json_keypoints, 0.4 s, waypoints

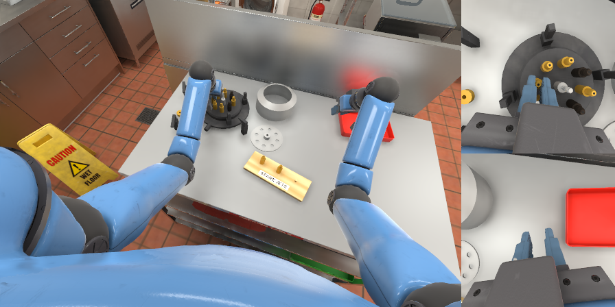R 708 -278 1023, 47 10 -87, 21 -98 0, 24. L 725 224 987, 48 3 -88, 6 -100 0, 11. Base. Camera 97 14 1606, 50 11 -86, 21 -98 0
{"right": {"points": [651.2, -290.0, 1128.1, 703.3, -256.1, 1023.2, 712.7, -298.9, 1023.2]}, "left": {"points": [668.1, 220.2, 1092.6, 726.3, 208.2, 987.2, 724.6, 239.0, 987.3]}, "base": [0.0, 0.0, 0.000]}

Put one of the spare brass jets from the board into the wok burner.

{"right": {"points": [651.3, -290.0, 1128.1, 703.5, -256.1, 1023.1, 712.8, -298.8, 1023.1]}, "left": {"points": [668.6, 220.3, 1092.3, 727.1, 201.8, 986.8, 724.6, 245.6, 986.9]}, "base": [0.1, 0.2, 0.000]}
